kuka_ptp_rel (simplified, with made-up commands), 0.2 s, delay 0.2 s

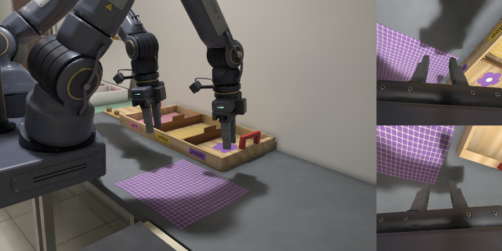R joints -8 28 -33 112 -18 30 62, 417 -360 899, 9 -12 -99, 92 38 3, 36. L joints -31 57 27 103 -55 44 26, 333 -152 898, 11 -14 -98, 92 38 4, 36. Torso joints 533. Base. Camera -217 -819 1192, 68 66 -31, 71 -70 6

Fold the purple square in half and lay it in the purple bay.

R: PTP_REL {A1 4.35, A2 -0.34, A3 -1.82, A4 4.02, A5 1.76, A6 -4.26, A7 0.74}
L: PTP_REL {A1 -0.63, A2 4.74, A3 1.26, A4 -3.73, A5 -0.20, A6 1.60, A7 -7.03}
